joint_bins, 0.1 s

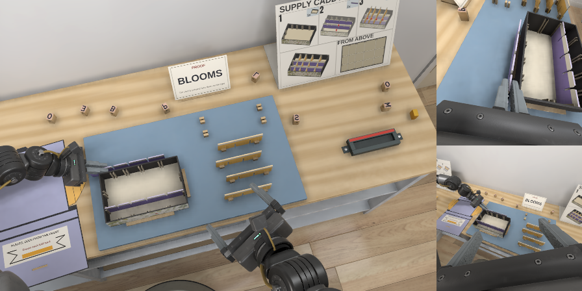R joints 136 45 -71 136 -61 12 -39, 394 -94 1260, 52 65 -55, 84 -50 20, 110. L joints 106 76 -125 115 -29 12 -109, 491 345 871, 36 -61 -71, -86 -51 0, 7. Torso joints 650. Base. Camera 209 -121 2072, 35 11 -93, 29 -96 -1

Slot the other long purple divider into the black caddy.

128 128 128 128 128 128 128 255 128 128 128 128 128 128 128 0 128 128 128 128
